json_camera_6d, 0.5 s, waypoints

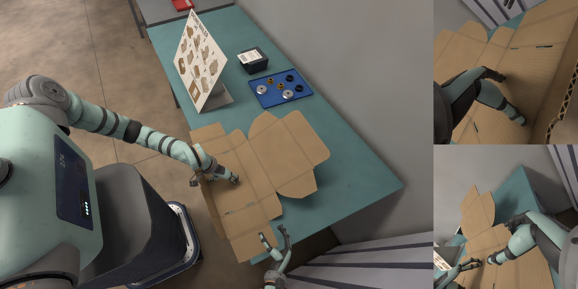R 177 280 666, -35 -78 52, 88 -9 47, 70, tips 13 -2 104, 18 80 105, 3 80 105. L 24 146 831, -1 49 87, -100 -8 4, 81, tips 12 11 103, 18 -89 104, 4 -92 104. Base. Camera 1589, -3 -50 -87
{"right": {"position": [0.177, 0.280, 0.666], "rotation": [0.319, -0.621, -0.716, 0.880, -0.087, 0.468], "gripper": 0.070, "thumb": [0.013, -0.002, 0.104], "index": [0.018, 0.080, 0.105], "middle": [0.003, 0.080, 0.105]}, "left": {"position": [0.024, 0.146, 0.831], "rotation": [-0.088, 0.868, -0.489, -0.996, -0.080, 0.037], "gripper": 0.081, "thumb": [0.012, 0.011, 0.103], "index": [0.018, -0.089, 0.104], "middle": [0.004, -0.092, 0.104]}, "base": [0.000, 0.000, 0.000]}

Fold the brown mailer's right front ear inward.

{"right": {"position": [0.122, 0.297, 0.677], "rotation": [-0.039, -0.667, -0.744, 0.939, -0.280, 0.202], "gripper": 0.070, "thumb": [0.013, -0.002, 0.104], "index": [0.018, 0.080, 0.105], "middle": [0.003, 0.081, 0.105]}, "left": {"position": [0.021, 0.150, 0.837], "rotation": [-0.098, 0.864, -0.494, -0.994, -0.106, 0.011], "gripper": 0.073, "thumb": [0.013, 0.010, 0.103], "index": [0.018, -0.089, 0.104], "middle": [0.006, -0.079, 0.108]}, "base": [0.000, 0.000, 0.000]}
